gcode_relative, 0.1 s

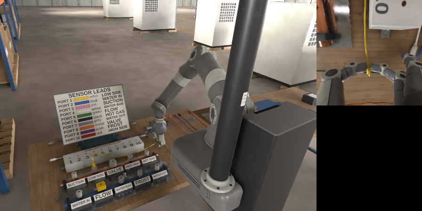R 645 -82 28, 7 0 -100, 99 -8 7, 5, tips 0 -17 157, 30 95 176, 0 11 159, -30 103 173. Base. Camera -363 541 898, 76 -47 -45, -51 -86 3

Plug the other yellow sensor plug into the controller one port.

G91 G1 X-0.1 Y-2.1 Z-5.9 A0.0 B-0.1 C0.4 S0.0
